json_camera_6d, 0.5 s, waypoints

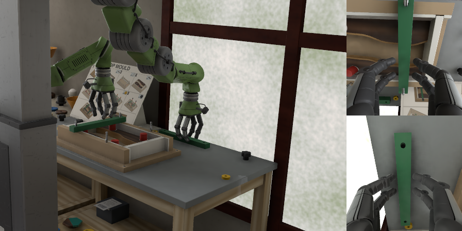R 63 83 1847, -4 97 24, -68 15 -72, 36, tips 18 -26 146, 18 26 147, -18 26 146, -18 -26 147. L -274 -7 1785, -4 97 25, -73 -19 65, 36, tips 18 26 147, 18 -26 147, -18 -26 147, -18 26 147. Base. Camera 1333, 4 -97 -24
{"right": {"position": [0.063, 0.083, 1.847], "rotation": [0.729, 0.197, -0.656, -0.683, 0.149, -0.715], "gripper": 0.036, "thumb": [0.018, -0.026, 0.146], "index": [0.018, 0.026, 0.147], "middle": [-0.018, 0.026, 0.146], "ring": [-0.018, -0.026, 0.147]}, "left": {"position": [-0.274, -0.007, 1.785], "rotation": [-0.681, 0.156, -0.715, -0.731, -0.194, 0.654], "gripper": 0.036, "thumb": [0.018, 0.026, 0.147], "index": [0.018, -0.026, 0.147], "middle": [-0.018, -0.026, 0.147], "ring": [-0.018, 0.026, 0.147]}, "base": [0.000, 0.000, 0.000]}

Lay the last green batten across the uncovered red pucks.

{"right": {"position": [0.063, 0.094, 1.849], "rotation": [0.732, 0.197, -0.652, -0.680, 0.155, -0.717], "gripper": 0.012, "thumb": [0.018, -0.019, 0.147], "index": [0.018, 0.020, 0.147], "middle": [-0.018, 0.021, 0.146], "ring": [-0.018, -0.020, 0.147]}, "left": {"position": [-0.274, -0.007, 1.786], "rotation": [-0.681, 0.159, -0.715, -0.732, -0.193, 0.654], "gripper": 0.037, "thumb": [0.018, 0.026, 0.147], "index": [0.018, -0.026, 0.147], "middle": [-0.018, -0.026, 0.147], "ring": [-0.018, 0.026, 0.147]}, "base": [0.000, 0.000, 0.000]}
